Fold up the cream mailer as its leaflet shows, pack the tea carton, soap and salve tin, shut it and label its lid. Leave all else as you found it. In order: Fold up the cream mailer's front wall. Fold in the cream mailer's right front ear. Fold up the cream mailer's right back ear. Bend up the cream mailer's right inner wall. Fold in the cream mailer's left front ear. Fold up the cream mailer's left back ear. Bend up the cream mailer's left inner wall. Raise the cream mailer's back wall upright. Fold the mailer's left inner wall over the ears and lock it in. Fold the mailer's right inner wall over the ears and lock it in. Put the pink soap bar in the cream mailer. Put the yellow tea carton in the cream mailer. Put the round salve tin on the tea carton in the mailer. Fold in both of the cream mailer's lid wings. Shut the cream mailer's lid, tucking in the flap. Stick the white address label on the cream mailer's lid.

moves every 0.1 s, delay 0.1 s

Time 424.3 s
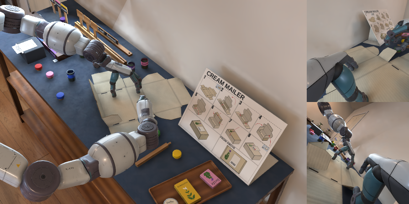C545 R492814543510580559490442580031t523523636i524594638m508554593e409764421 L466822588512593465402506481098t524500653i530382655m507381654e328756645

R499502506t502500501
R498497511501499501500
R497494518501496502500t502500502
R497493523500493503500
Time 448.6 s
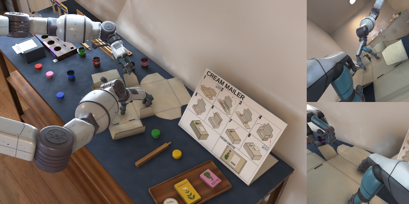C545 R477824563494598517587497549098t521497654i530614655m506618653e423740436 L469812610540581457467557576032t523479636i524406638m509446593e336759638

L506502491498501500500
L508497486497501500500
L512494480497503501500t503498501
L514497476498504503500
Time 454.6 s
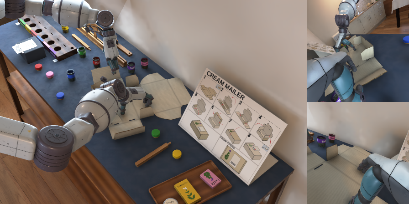C545 R477825564495598517587497549102t519496652i530618655m505618653e423740436 L447813620499600503466497594031t524478635i524406638m509446593e335735649

L514511466528500511500e544476471
R499520498 L514515467518500507500
R499520497 L513518469506501502500t498496501
L512520474491501497500
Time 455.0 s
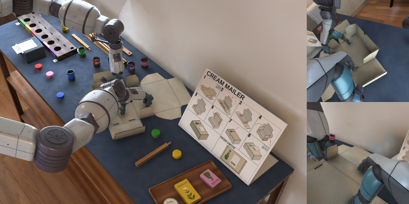C545 R477825564494598517587497549101t520496653i530618655m507619653e423740436 L451813608486591539469458585030t524477635i524406638m509446593e352725639

L510518479481500493500t499499501
L507512489484499494500t500500501
L503505499490500497500t500501501
L498496513487500496500e481507514
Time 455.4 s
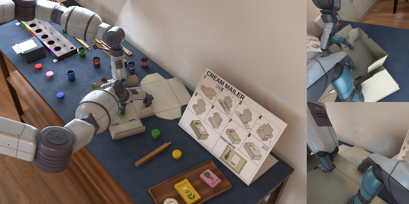C545 R477825564494598517587497549102t520496653i530618655m506618653e423740436 L455819599491596525467474591028t522475637i524406638m509446593e351733638

L493490527480500493500t500501500e467512523
L490484536477500492500t500501500
L490481534479500493500t500502500
L495474523486499495500t501501499
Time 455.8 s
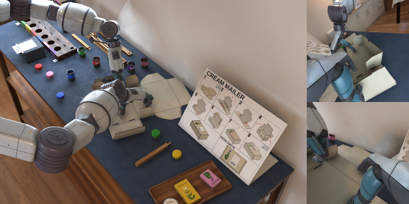C545 R477825563494598517587497549102t521496653i530618655m507618653e423740436 L453815606499600502467498594030t522477637i524406638m509446593e341737645

L501467511492500498500e489492510
L509458495499500500500e503479505
L513457487504500502500e512473500
L511471488505500502500
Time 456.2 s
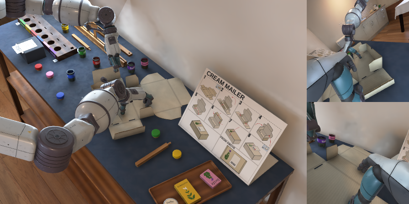C545 R477825564494598517587497549102t521496653i530618655m507618653e423740436 L452801610504599489467511594031t523478636i524406638m509446593e335735650

L506490496
hold
hold
hold
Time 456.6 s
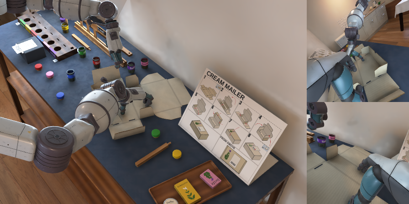C545 R477825564494598517587497549101t521496653i530618655m507618653e423740436 L454793607503600494466507594031t523478636i524406638m509446593e338730649

hold
Lt501501502i500498503m500500501
Lt501507509i500491511m499498514
Lt503519515i502478515m498486538
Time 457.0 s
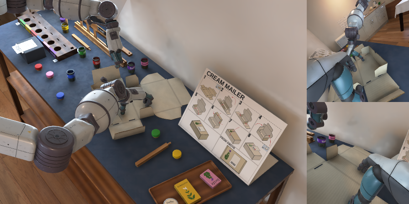C545 R477825564494598517587497549102t521496653i530618655m507618653e423740436 L454793607503600494466507594032t523478637i524405639m509446593e338730649

Lt499528513i504472511m497452555
Lt498527506i506479504m498430543
Lt499515501m499441519
Lt498505499i502496499m500471502
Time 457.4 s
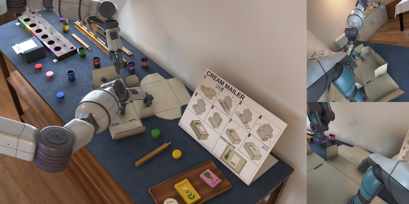C545 R477825564494598517587497549102t521496653i530618655m507618653e423740436 L454793608503600494466507594099t524507653i528374654m506400653e338730649

Lt498502500m500490499
hold
hold
hold
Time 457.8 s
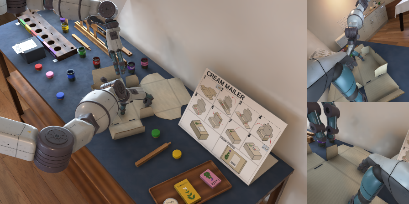C545 R477825564494598517587497549102t521496653i530618655m507618653e423740436 L454793608503600494466507594119t522513652i530370653m505370655e338730649

L505503500500500502500t500493502i500507502m500502500
L507503500t500490502i500510502m500505500
L509504499499500503500t500491501i500508501
L510504500499500503500i500504500m500505500
L510504499500500503500t500497500i500503500m500505500
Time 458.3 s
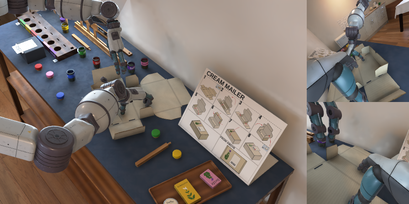C545 R477825564494598517587497549102t521496653i530618655m507618653e423740436 L455793607501600494466506594107t522504654i530380655m506374655e340730647

L509503500t500496500i500504500m500505500
L509503499500500502500t500496500i500504500m500505500
L509503499500500503500t500496500i500504500m500505500
L509504500500500503500t500496500i500504500m500505500
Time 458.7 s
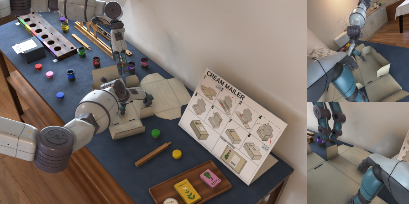C545 R477825564494598517587497549102t521496653i530618655m507618653e423740436 L458793607498600493466506594097t522500654i530384655m506380655e345730644

L509504499500500503500t500496500i500504500m500505500
L509504499500500503500t500496500i500504500m500505500
L509504500500500503500t500496500i500504500m500505500
L509504500t500496500i500504500m500505500
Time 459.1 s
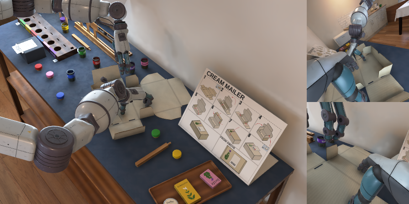C545 R477825564494598517587497549102t521496653i530618655m507618653e423740436 L460794606494600493466504594086t522495653i530389655m506386655e349730640

R499517498m499500501 L509504500500500502500t500496500i500504500m500505500
R499507498t501501501 L509504499500501503500t500497500i500504500m500505500
R497496498501498500500t501504501m499497501 L509504499500501503500t499497500i500504500m500505500
R491493499501489499500t501506500i500496500m499494501 L509503499500500503500t499496500i500504500m500505500
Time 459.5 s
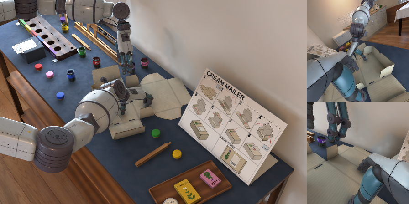C545 R477824563494598517587497550101t521497653i530618655m507619654e423740435 L463795606490599493466503594076t522490653i529394655m506393655e354730636

R483492500500479497500t500508500i500493500e502484489 L507501499i500504500m500505500
R476496500499473496500t500504500i500491500m500495500e504479492 L505501498500500502500t500496500i500505500m500505500
R475497499498472496500t500504500i500497500m500495500e505477495 L505502499501500503500t500497500i500505500m500505500
R476499500498471497500t500503500i500497500m500496500 L507504499500500503500t500496500i500505500m500505500
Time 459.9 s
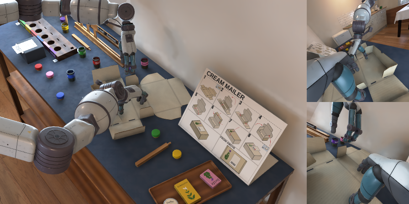C545 R471822563494599515572494569087t521505653i530611655m506613655e424735432 L466795606487599493466503594066t521486653i529400655m506399655e358729632

R477499501498471498500t500507500i500497500m500498500 L508504499500500503500t500496500i500505500m500505500
R477499500498471498500t499500500i500501500m500499500 L507505498t500496500i500505500m500505500
R476498500498471497500t500501500i500500499m500499500 L507503498501500502500t500496500i500506500m500505500
R476497500499471497500t500498500 L506503499501500503500t500496500i500506500m500505500
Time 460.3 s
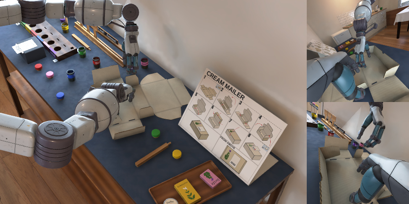C545 R462821563494599509539494592079t521509653i530608655m506609655e425727431 L469795605484598493466501594055t521482653i529406655m506406655e364729626

R475498500498471498500i500499500e499508503 L506504499t500496500i500506500m500505500
R476498500498471498500t500499500e499510505 L503512499t500495500i500506500m500505500
R476498501498472498500e499510507 L501519500500500501500t500495500i500506500m500505500
R477501501498474498500 L499523501t500495500i501506500m500505500
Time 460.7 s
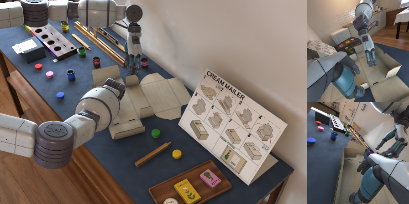C545 R453820562497600505500495600080t521508653i530608655m506608655e425729432 L471797605481598493466500594043t521477653i529414655m506412655e368729619

R480505500498477498500 L500521500t500495500i501506500m500505500
R487511499499484499500 L500520499t500495500i500506500m500505500
R492517500499491499500 L500520499t500494500i500506500m500505500
R497520500499496500500 L500520499t500494500i500506500m500505500
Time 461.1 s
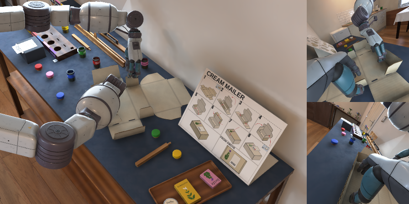C545 R445821562500600502470498595080t521508653i530608655m506608655e424734435 L471805605480598493466500594030t521471654i530422655m506419655e371733615

R499519501e499508506 L500518500t500494500i500507500m500505500
R500516499 L499512501t500494500i500507500m500505500
Rt499501500 Lt500494500i500507500m500505500
Lt500494500i500506500m500505500
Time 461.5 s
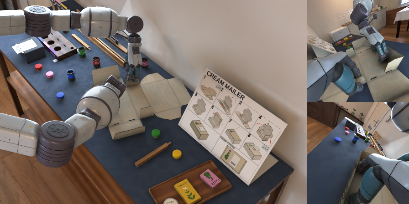C545 R444825563501600501466500594081t522506653i530608655m506607654e425735438 L471811605480598493466500594015t522463654i530430655m506425655e372736611

Rt499502500 Lt500494500i500504499m500505500
Rt499503500m500501501 Lt500494500m500506500
Lt500496500m500506500
Rm500501501 Lt500495498i500505499m500501499
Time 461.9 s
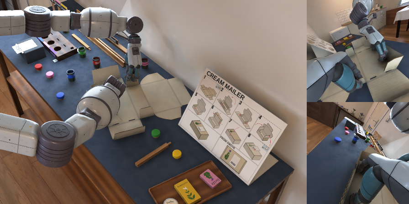C545 R444825563500600501466500594081t522506653i530608655m506608654e425735438 L471812605480598493466500594003t522457654i530435655m506432655e372736611

Rt499504501 Lt501488496i499511497m500501498
Ri501500500 Lt502481493i499515494m500504497
Rm500502501 Lt502480492i499515493m500504497
Rt499504500 Lt502478492i499516493m500505498
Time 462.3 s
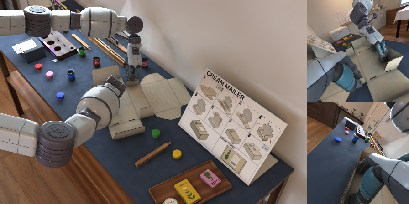C545 R444825563500600500467500594081t522506653i530608655m506608654e425735438 L471811605480598493466500594000t522455653i530437655m506434653e372736611

hold
Rt499505500
L502501501t502479493
hold
Ri500499500
Rt498505501
hold
L502501501
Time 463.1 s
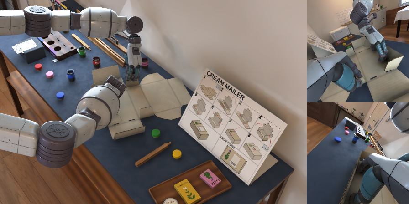C545 R444825562501600501467500594081t522507653i530609655m506608654e425735438 L471811605481598493466500594000t522454653i531437655m506435653e372736611

R500515498t498505500m501501502 L502500501
hold
Rt498506500i499499500
hold
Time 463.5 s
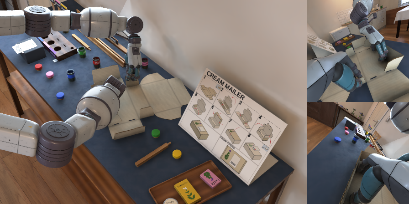C545 R445825562501600501467499594081t522507653i530608655m506608655e425735438 L471811605481598493466500594000t522454653i531437655m506435654e372736611

hold
Rm500501501e495515498
Rt497506500e491527496
Ri501500500e488536495
Re486539495 Li497518493
